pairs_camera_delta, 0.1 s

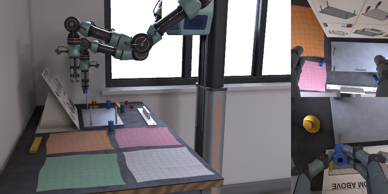R -341 -62 1727, -1 98 19, 21 18 -96, 13, tips 0 -17 145, 12 13 146, -12 15 147. L -326 -93 1411, -1 98 19, -22 -19 96, 126, tips 0 75 145, 12 -74 147, -12 -74 147. Base. Camera 426, 1 -98 -19

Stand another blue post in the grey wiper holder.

R: position x=+6 y=+2 z=+2 rotation rx=+0.2 ry=+0.0 rz=+0.1 grip=-13 thumb thumb_x=+0 thumb_y=+15 thumb_z=-6 index index_x=+0 index_y=-11 index_z=-4 middle middle_x=+0 middle_y=-13 middle_z=-5 | L: position x=+0 y=+0 z=+0 | base forward=+0 left=+0 turn_left=+0.0
